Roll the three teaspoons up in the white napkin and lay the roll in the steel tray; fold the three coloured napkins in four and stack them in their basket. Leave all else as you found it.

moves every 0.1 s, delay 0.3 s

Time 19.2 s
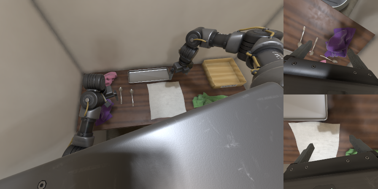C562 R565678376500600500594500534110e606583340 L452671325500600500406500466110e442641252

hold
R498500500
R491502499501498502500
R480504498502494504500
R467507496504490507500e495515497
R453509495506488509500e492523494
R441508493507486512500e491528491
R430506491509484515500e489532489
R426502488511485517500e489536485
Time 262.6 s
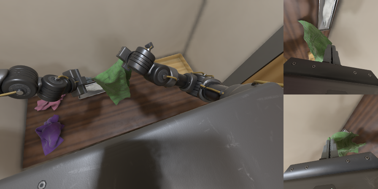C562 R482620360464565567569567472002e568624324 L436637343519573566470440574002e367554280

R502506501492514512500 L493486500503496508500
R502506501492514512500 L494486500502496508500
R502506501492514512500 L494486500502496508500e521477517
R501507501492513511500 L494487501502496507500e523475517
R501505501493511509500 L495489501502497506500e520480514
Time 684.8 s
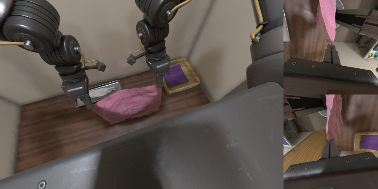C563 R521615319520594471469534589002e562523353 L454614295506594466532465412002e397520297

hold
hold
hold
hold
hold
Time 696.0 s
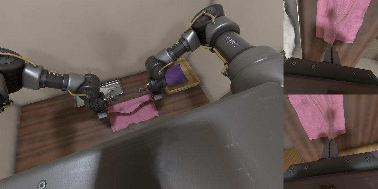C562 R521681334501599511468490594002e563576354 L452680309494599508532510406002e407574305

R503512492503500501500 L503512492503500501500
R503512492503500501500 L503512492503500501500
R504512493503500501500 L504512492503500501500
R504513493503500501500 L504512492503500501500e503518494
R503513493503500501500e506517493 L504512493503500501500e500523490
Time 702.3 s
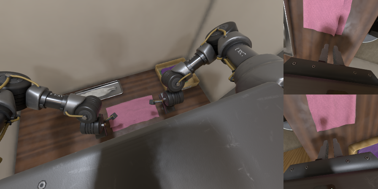C562 R534682323494598519469480593016e579585350 L450682292493598519532520407016e401588298

R492487493499486498500 L502487518497486499500
R491486492499484498500 L502485520496485500500
R491487492499484498500 L503485520496484500500e509477512
R490488492499484498500 L505485519496484499500e511473513
R489487492499484498500 L506486518496484499500e509476511
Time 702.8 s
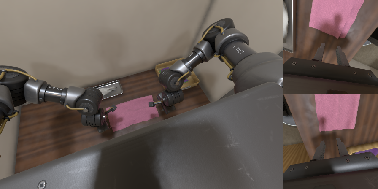C562 R531677320492598517450482585036e574582351 L451677299492599513550516415036e403582301

R489487492499484498500 L506487518496484499500
R488487492499484498500 L506487518496484499500
R488489492499485498500 L506488517496485499500e510484507
R488489492499485498500 L508488517496484500500e512482508
R488489493499484498500 L509488516496484500500e512484507
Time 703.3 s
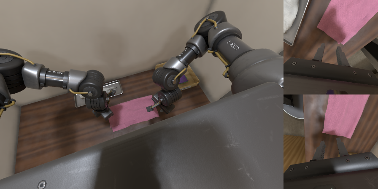C562 R526671316492599513428485568036e565577354 L454670309491600503572509431036e407572305

R487489494499484498500 L510488515497484499500
R486489494499484498500 L510489515497485499500
R486489494499484497500 L511490514496485499500
R486490494499485497500 L511491514496484500500e514491505
R485491494499485498500 L512490514496484500500e516486506
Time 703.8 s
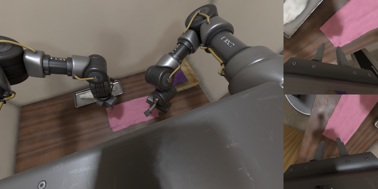C562 R519665313492599509411489545036e554573355 L458664317492600494589504454036e412566308

R485491494499484498500 L513490515497484499500e514488505
R485491493499484498500 L514491514496484499500
R483490493499484498500e479488498 L515491514496484499500e516494504
R483491493499485498500e480490497 L515492513496485499500e517492505
R483491494499485498500e481489497 L516491514497485499500e517492505
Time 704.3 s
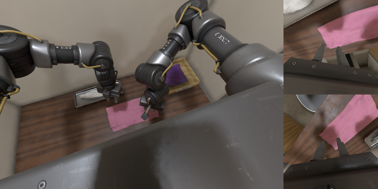C562 R511660309495600505401494516036e544568354 L465659325497599484599501483036e419561311

R483492494499484498500e481490496 L517492513497484500500e516498503
R482492493499484498500 L518492514497484500500
R482492493499484498500 L519493513496484499500
R482492493499485498500e478485494 L519492513496484499500
R482493493499485498500e475480492 L519493512496485499500
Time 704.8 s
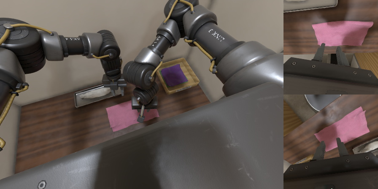C562 R503656306497600502400497491036e533563352 L473655331502598479600500508036e429559312

R485495494499487499500e481485493 L516495509497488500500
R489496495499491499500e488491496 L512497506498491500500
R494497498499495500500 L507498503499495500500e506498499
Le502496500
R500500500500500500500
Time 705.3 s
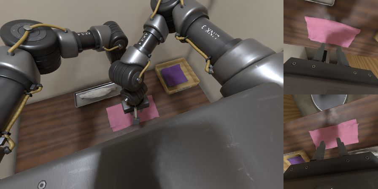C562 R495653303500600500405500468036e524556349 L482652337509596474595500532036e438560313

hold
hold
hold
L500500500
R500504500e500504500 L500503500e499504500
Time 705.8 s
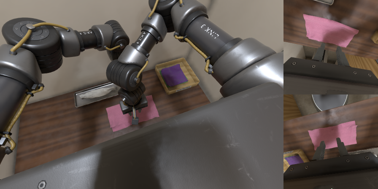C562 R494653303500600500406500466036e523555349 L482652337509596474594500533036e438559313

R500510500e500510500 L500510500e499511499
R500517500e500517500 L500517500e499517500
R500522500e500522500 L500522500e499522500
R500528500e500528500 L500528500e500527500
R500531500e500531500 L500531500e501530499
R500528500e500528500 L500528500e500527500
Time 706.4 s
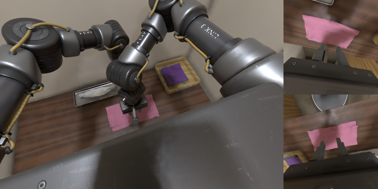C562 R494653303500600500406500466036e523557349 L482652337509596474594500533036e438561313

R500525500e500525500 L500525500e499525500
R500523500e500524500 L500524500e499524500
R500524499e500525500 L500525499e499525500
R500523500e500524500 L500523500e499524500
R500524500e500524500 L500523500e499524500
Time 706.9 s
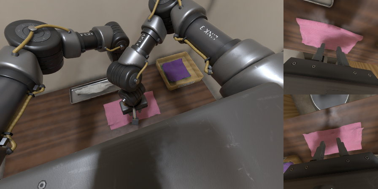C562 R494654303500600500406500466036e523558348 L482653337509596474594500533036e438562313

R500523500e500523500 L500523500e499523500
R500521500e499521500 L500522500e499522500
R500515500e499516500 L500516500e498517500
R500509500 L500509500e499510499
hold
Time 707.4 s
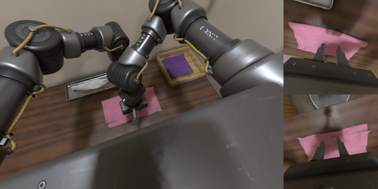C562 R494654303500600500406500466036e523558349 L482653337509596474594500533036e438561313

hold
hold
hold
hold
R500503500 L500502500
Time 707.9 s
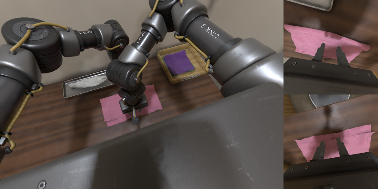C562 R494653303500600500406500466036e523556349 L482652337509596474594500533036e438559313

R500509499e499509500 L500509499e499510500
R501518499e499518500 L500518499e498519500
R501524500e499524500 L500524500e498525500
R500523501e500523500 L500522501e499523500
R499519500e500519500 L500519500e500518499
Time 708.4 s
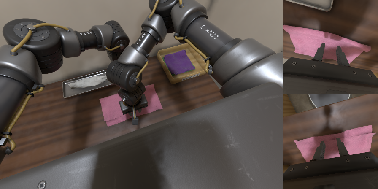C562 R494653303500600500406500466036e523556349 L482652337509596474594500533036e438560313

R500511500 L500511499e500511500
hold
hold
hold
hold
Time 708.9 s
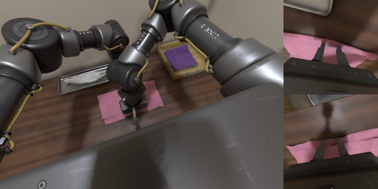C562 R494653303500600500406500466036e523555349 L482652337509596474594500533036e438559313

hold
R500501500 L501502501500499500500
R500502500 L500503501
R499504500 L500504501
R499505501 L499505502
R499505501 L500505501
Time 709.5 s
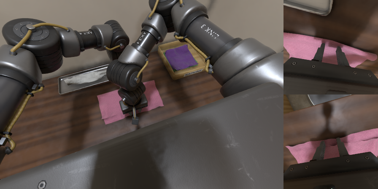C562 R494653303500600500406500466036e523556349 L482652337510596474594500534036e438560313

R500504501 L500504501
hold
hold
hold
hold
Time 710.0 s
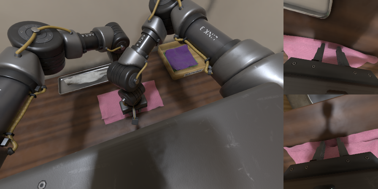C562 R494655304500600500406500466036e523558349 L482654338510596474594500534036e439561313

R500501500 L500502499
R500503500 L500503499
R500503500 L500504499
R500503500 L500504499
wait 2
L500504499
hold
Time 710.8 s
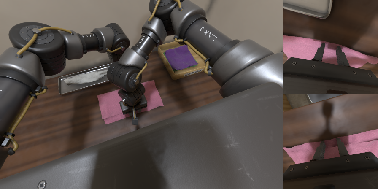C562 R494656304500600500406500466036e523558349 L482655338509596474594500534036e439562313

hold
R500503500500500500497 L500504499500500500497
hold
L500503499
R500503500500500500497
R500502500 L500503500499500500497
R500502500500500500497
L500503500500500500497
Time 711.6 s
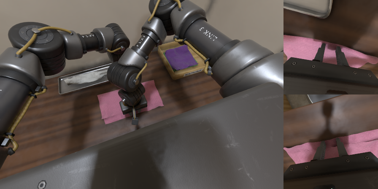C562 R494656304500600500406500466030e523558349 L482655338509596475594500534033e439562313

R500503500500500500497
L500504499500500500497
R500503500500500500497
L500503500499500500497
R500503500500500500497
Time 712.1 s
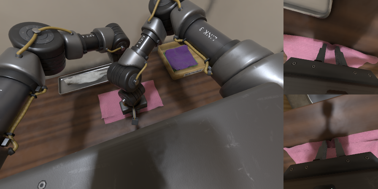C562 R494656304500600501406500466024e523558349 L482655338509596475594500534024e439562313

L500504500500500500497
R500502500499500500497
L499503499500500500497
R500503501500500500497
L500504500499500500497
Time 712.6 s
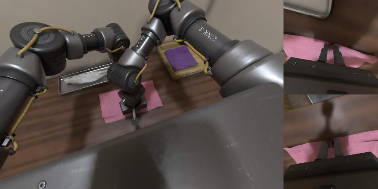C562 R494656304500600501406500466016e523558349 L482655338509596474594500534019e439562313

R500503500500500500497
L500503500500500500497
R501503501500500500497
L500504500500500500497
R500502500500500499497
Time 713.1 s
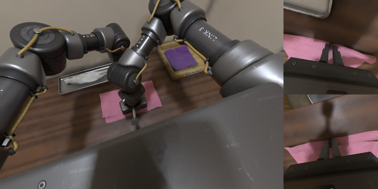C562 R494656304500600500406500466010e523558349 L482655338509596474594500534010e440562313

L500504500500500500497
R500503501
hold
L499503499
R500503501500500500508
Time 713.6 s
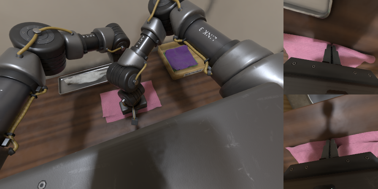C562 R494656304500600500406500466002e523558349 L482655338509596475594500534002e439562313

L500503500499500500508
L500504500
hold
L500504500500500500508
hold
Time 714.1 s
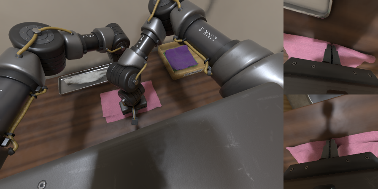C562 R494656304500600500406500466002e523558349 L482655338509596474594500534003e440562313

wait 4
R500500501500500500504 L500501500500500499504
R500497501 L500498500
R500492500 L499493500
R501488499 L500488499
R501486499 L500486499
R500486500 L501487499
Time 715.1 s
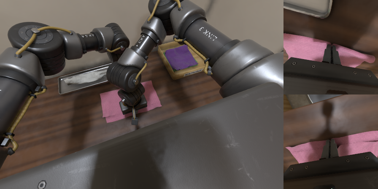C563 R494655304500600500406500466002e523557348 L482654337510596474594499534003e439561313

R499487500 L500487500
R500487501 L500487500e498487501
R500487500 L500487500e499485501
R500486499 L500487500e499486500
R500486499 L500487500e499487499
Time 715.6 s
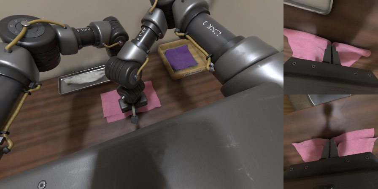C562 R494648304500600500406500466002e523551349 L482648337510596474594499534003e437556313

R500487500 L499487500e498489500
R500487500 L499488500e497493500
R500487500 L500488500e498492500
R500490500 L500490500e500491499
R500492500 L501491500e501490499
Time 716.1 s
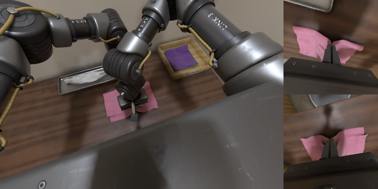C562 R494642304500600500406500466002e523545349 L482641337510596474594499534003e436550313

R500497499 L501497499
L500498500
hold
R500500500
hold
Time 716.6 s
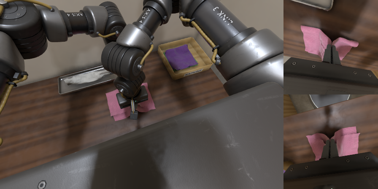C562 R494637304500600500406500466002e524541348 L482637337510596474594500534003e436546313

hold
R500494500 L500493500500499500500
R500486501500499500500 L500486500
R501476501500498500500 L500476501500498501500e500477498
R502471501499497500500 L500470500500497501500e500473497
R504468503499497501500 L500467501499497501500e499473496
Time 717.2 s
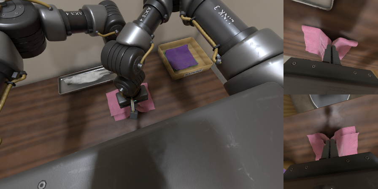C563 R494634304500600500406500466002e525538348 L482634337510596474594499535003e435545313

R505468505499496501500 L499468502499496500500e498478496
R507472507499492501500 L499472504499492500500e499479496
R509477510499487501500 L498477505499488501500e498481496
R512481514499485501500 L497481507498485502500
R515483519498484501500 L497483508498484502500
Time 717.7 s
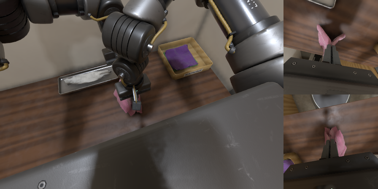C562 R496619306499600499409498459002e533524348 L482619339511596474591501542003e435532311

R516486521498484502500 L498486508498484501500e498493498
R516488522498484502500 L497488509498484502500e498491497
R515489521498484501500 L498489507498484502500e498494498
R514490520498484501500 L499489506498484501500e497497499
R513491520498484501500 L499491505498484501500e495496498
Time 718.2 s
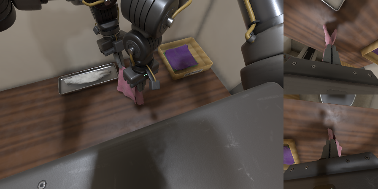C563 R503610315496600496424494435002e553520351 L480611342515596475576505565003e434527310

R512492521498484501500 L499491505498484501500e496494498
R512492522498483500500 L500492505498484501500e496497499
R511493522498483501500 L501493505498483501500e495501500
R510494522498484501500 L501494504498483500500e493502500
R510495521498484501500e514492495 L501495504498484500500
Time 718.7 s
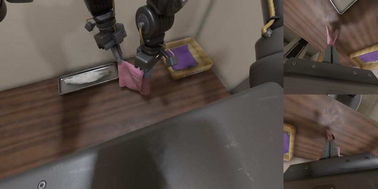C562 R510606326497599490446490416002e568520351 L480606345520595477554509584003e432525309

R510495522498483500500e509485493 L501495503497484500500
R509496522498483500500e506488495 L502496502497484500500e494499499
R508497523498484500500 L503497503498484500500e493499499
R508497523498484500500 L504497504498484500500
R508497523498484500500 L505498503498484500500
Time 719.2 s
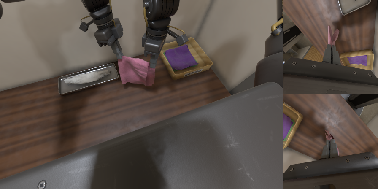C562 R515603337499599486472486405002e575516349 L481603347526594479528514595003e429525309

R507498523498483500500e495492497 L505498503497484500500
R506498522498483499500e489488496 L505498502497484499500
R505497522498484499500e487488496 L505498502498483499500
R504498523498484499500e486492498 L506498502498483499500
R504499524499483499500 L507498503498484499500
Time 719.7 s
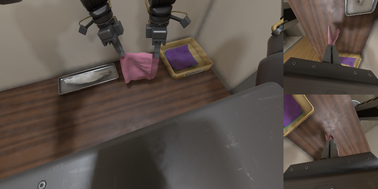C563 R519602349504598482500482402002e573513348 L483602349531593483500518598003e425528309

R504499523499483499500 L508499503498484499500
R504499522498484499500 L509499503498484499500
R503499522498484499500 L509498504498484498500
R502499522498484499500 L509499503498484498500
R501499522499483498500 L510499504498484498500
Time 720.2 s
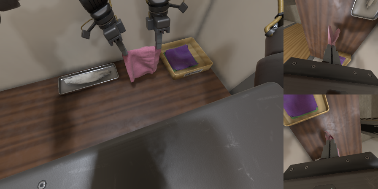C562 R521601361511598481528478406002e566510347 L487601350537592490471521593003e421532309

R500499520499484498500 L510499504498484498500
R500499517499487498500 L509499503499487499500
R501499512499490499500 L506499502499490499500
R501500508500493499500 L505499502500494499500
R501500506500495500500 L503500502500495499500
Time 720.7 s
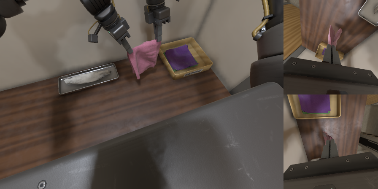C562 R522601372519597482551474418002e554509347 L492601352541591498448526581003e420536310

hold
hold
hold
hold
hold
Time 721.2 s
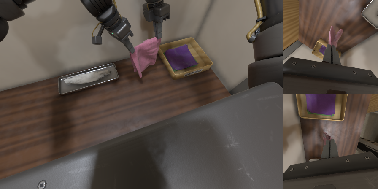C562 R522601374521596483558474423002e551509346 L493601353542591500442527577003e420537310

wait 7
B500500497
B500500486
B500500471
R502500500 L503500500 B500500455
L504500500500500501500 B500500442
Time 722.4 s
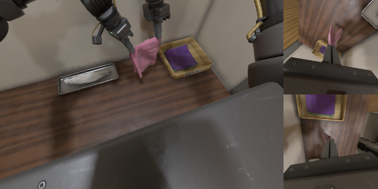C562 R522601374521596483557474422002e551509346 L493601353543590501443527577003e420537310

R504500500 B500500432
B500500428
L501499499 B500500424
B500500425
B500500429
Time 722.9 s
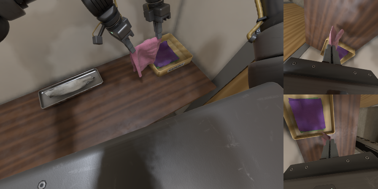C563 R523601374520596483557474422002e551509346 L494601353542591500442526577003e420537310

L500500500 B500500437
B500500447
L498500499 B500500461
R497499499500500499500 B500500476
L497500499
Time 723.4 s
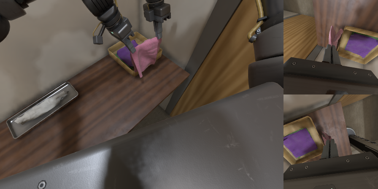C563 R523601374520596483558474422002e551509346 L494601353542591500442526577003e420537310

R497500500
R498500500
L499499500
hold
hold
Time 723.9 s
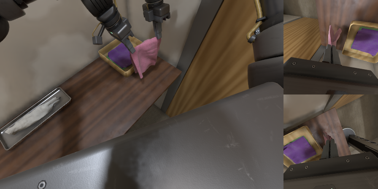C562 R522601374521596483557473423002e551510346 L494601353542591501442526577003e420537310

hold
hold
hold
hold
hold
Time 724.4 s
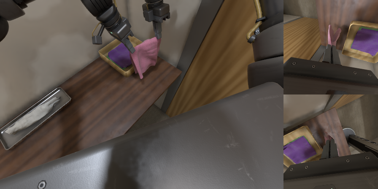C562 R522601374521596483557473423002e551509346 L493601353542591501442526577003e420537310

hold
hold
hold
hold
hold
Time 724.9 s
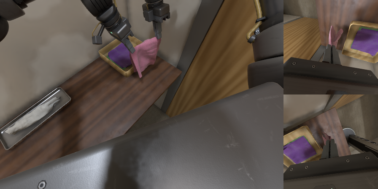C562 R522601374521596483557473423002e550509346 L493601353542591501442526577003e420537310

hold
hold
hold
R500500503500498500500 L503500500500498500500
R500500507500496499500 L506500500499496499500
